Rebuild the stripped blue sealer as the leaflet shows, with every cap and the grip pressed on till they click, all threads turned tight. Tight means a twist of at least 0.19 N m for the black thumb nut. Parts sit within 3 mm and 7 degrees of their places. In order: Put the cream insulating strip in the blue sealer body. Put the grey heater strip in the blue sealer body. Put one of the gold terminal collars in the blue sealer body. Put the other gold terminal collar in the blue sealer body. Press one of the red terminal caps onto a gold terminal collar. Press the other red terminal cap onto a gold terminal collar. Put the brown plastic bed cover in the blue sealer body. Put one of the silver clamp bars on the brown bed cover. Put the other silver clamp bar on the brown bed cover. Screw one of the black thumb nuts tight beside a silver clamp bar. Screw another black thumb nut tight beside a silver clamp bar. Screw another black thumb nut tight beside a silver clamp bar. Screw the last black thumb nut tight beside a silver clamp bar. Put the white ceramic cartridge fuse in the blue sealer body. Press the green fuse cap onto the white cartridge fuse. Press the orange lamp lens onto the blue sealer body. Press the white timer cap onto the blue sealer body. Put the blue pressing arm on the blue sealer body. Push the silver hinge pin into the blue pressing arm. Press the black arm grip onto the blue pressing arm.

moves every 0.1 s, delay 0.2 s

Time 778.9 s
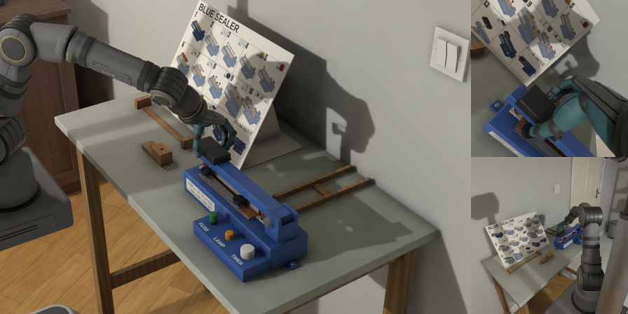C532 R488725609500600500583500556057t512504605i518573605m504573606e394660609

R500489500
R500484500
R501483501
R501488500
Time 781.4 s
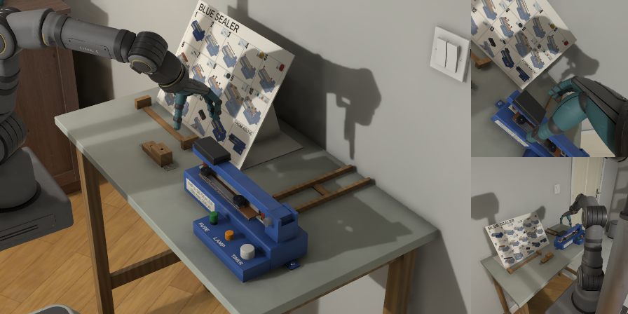C532 R480703603500600500583500555075t512496605i517583605m504583605e385657610

hold
hold
hold
hold
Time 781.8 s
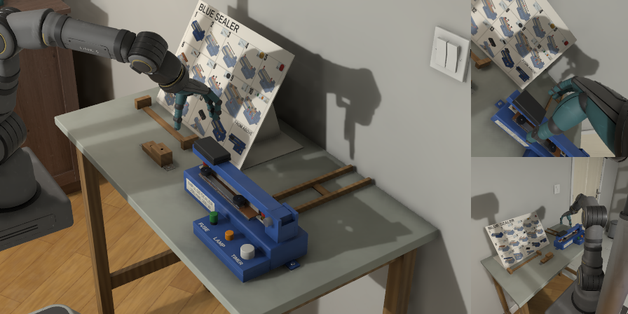C532 R480703603500600500583500556075t512496605i517583605m504583605e385657610

done
